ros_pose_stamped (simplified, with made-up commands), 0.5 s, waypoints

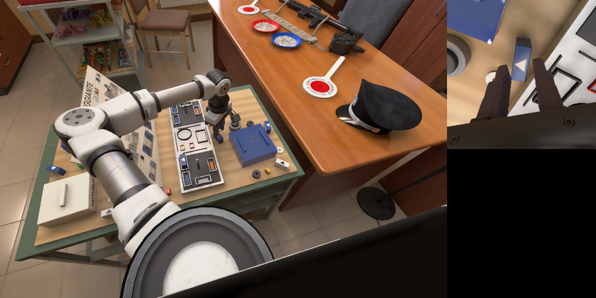R 720 -129 79, 0 0 -100, -67 74 0, 26. Base. Camera 239 -18 668, 54 -15 -83, -26 -97 0
pose: {position: {x: 0.7198, y: -0.1289, z: 0.0790}, orientation: {x: -0.357, y: 0.934, z: 0.000, w: 0.002}}
gripper: {position: 0.0259}
base: {forward: 0.0000, left: 0.0000, turn_left: 0.000}

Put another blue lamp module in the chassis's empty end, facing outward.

pose: {position: {x: 0.7266, y: -0.1261, z: 0.0800}, orientation: {x: -0.173, y: 0.985, z: 0.000, w: 0.001}}
base: {forward: 0.0000, left: 0.0001, turn_left: 0.000}
